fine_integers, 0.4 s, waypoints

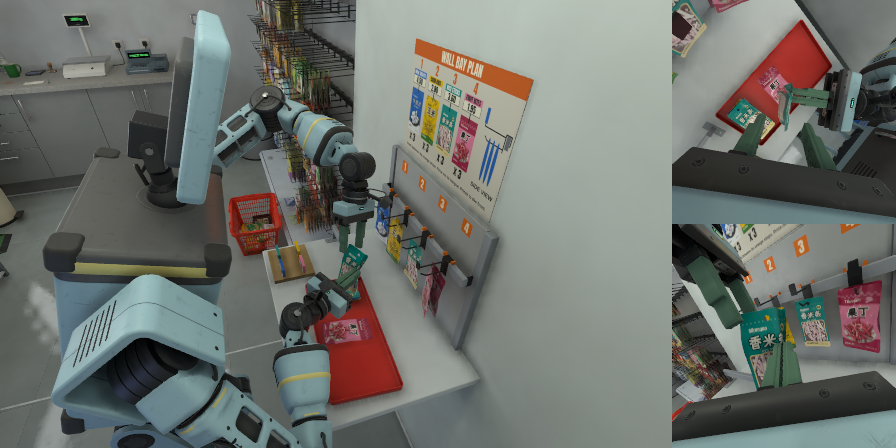R 450 8 1013, 86 50 1, 50 -86 -10, 1. L 457 59 1068, -16 -29 -94, -86 -42 28, 50. Base. Camera 207 -622 1674, 24 77 -59, 96 -29 0
44969,782,101277,-19080,-4126,-18674,135,45702,5856,106804,23985,-14492,253,5002,0,0,0

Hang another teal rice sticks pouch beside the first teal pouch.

44923,772,101191,-19080,-4129,-18663,105,45469,5409,105140,24029,-14474,239,1002,18,2,-3
